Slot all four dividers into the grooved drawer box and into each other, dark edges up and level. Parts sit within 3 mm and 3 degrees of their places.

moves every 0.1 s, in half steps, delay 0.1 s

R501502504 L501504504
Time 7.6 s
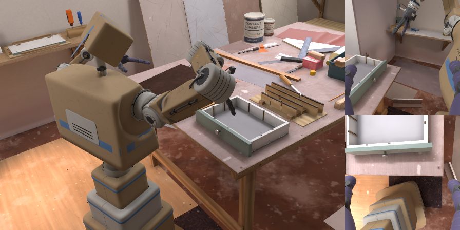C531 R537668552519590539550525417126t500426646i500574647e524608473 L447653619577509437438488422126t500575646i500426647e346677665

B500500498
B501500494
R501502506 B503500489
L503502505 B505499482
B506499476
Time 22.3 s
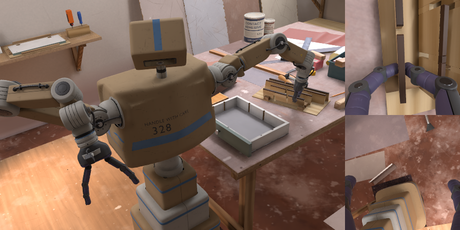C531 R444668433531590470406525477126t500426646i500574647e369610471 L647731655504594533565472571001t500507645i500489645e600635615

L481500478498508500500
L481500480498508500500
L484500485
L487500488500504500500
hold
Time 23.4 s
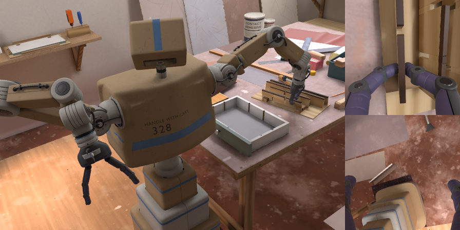C531 R444668434532590470406525477126t500426646i500574647e369610471 L643731650506594532569473567001t500507645i500490645e597629616

L479502480500506500500
L476502477500508500500
L472502473500510500500
L466500468500510500500
L462502465500512500500
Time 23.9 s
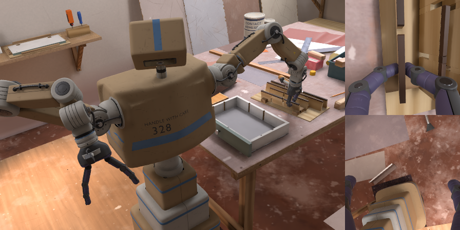C531 R444668433531590470406525477126t500426646i500574647e369610471 L638731644508594532574472562001t500507645i500489645e594623617

L460502466500512500500
L460500468498512500500
L463500469498512500500
L475500481
L488500492500502500500
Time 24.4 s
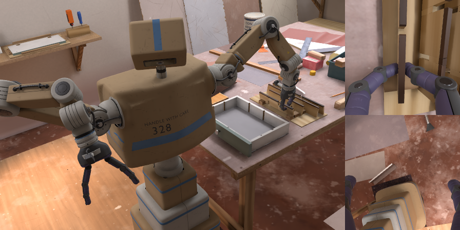C531 R444668433531590470406525477126t500426646i500574647e369610471 L629731636512594531580473553001t500507645i500489645e590618618

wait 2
Lt500478487i500535478
Lt500492496i500513494
L498502500t500501500i500499500
Lt500503500i500497500
Lt500504500i500496500
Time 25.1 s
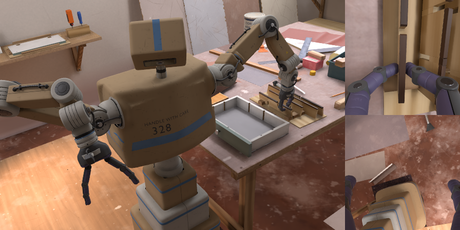C531 R444668433532590470406525477126t500426646i500574647e369610471 L628731635512594531580473553007t500511645i500487646e590618618

hold
Li500499500
Lt500503500
L498498500t500503500i500499500
L496482501t500503501i500499501
L496462501
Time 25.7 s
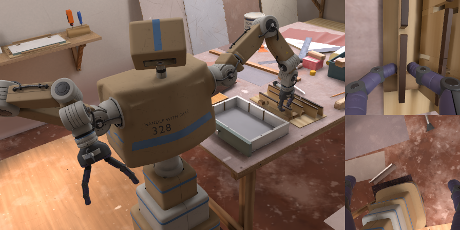C531 R444668433532590470406525477126t500426646i500574647e369610471 L628730635512594531580473553014t500515646i500485646e590617618

L502444508500500502500
L513438520503500503500
L537454545504502507500
L558480567506502511500
L568496577507502513500
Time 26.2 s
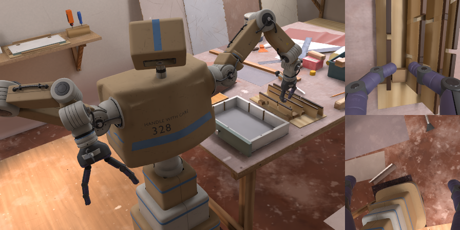C531 R444668433532590470406526477126t500426646i500574647e369610471 L635718644507594533582475552016t500516646i500484647e590614615

L568500577508502510500
L561502571508504508500
L555506562508504507500
L539516545507502505500
L523524530
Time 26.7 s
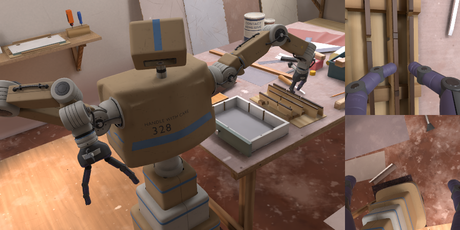C531 R444668433532590470406526477126t500426646i500574647e369610471 L650719660500592538585480549016t500516646i500484647e602632610

L507518515
hold
hold
hold
L498508502
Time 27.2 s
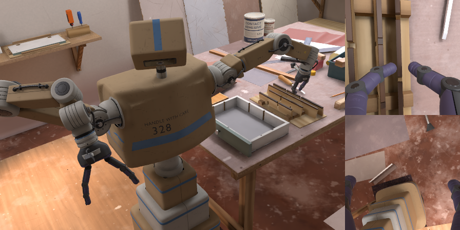C531 R444668433532590470406525477126t500426646i500574647e369610471 L651721662500592539585479549016t500516646i500484647e603635610

L497516505
L495522507
L495524507
L495520503
L494514499
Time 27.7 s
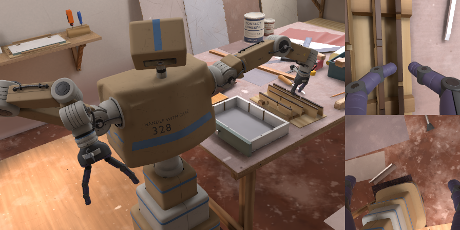C531 R444668433532590470406525477126t500426646i500574647e369610471 L650726663500592539585479548015t500516646i500485647e603638611

L493508497i500499500
L491508498
Li500495501
L498506500i500494502
L502508502i500493502
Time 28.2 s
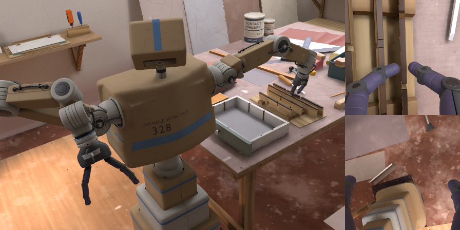C531 R444668433532590470406525477126t500426646i500574647e369610471 L650726663500592539585479548012t500516646i500488645e603638611

L507512505i500493503
L510516506i500492503
L508518507i500491503
L505520505
L503520503500500500500i500491503
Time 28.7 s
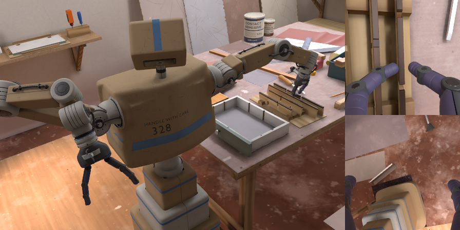C531 R444668433532590470406526477126t500426646i500574647e369610471 L652727664500592539585479549014t500516646i500486646e604643610

L500520502i500491502
hold
hold
L500518502t500501500i500490503
L498510498t500508500i500481502
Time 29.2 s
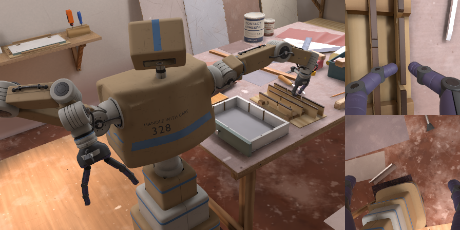C531 R444668433532590470406526477126t500426646i500574647e369610471 L652727664499592539585480549015t500516646i500485646e604644610

L495500497i500480502
L491500498i500480502
L491504498i500487501
L491504496i500493500
L491504496i500493500
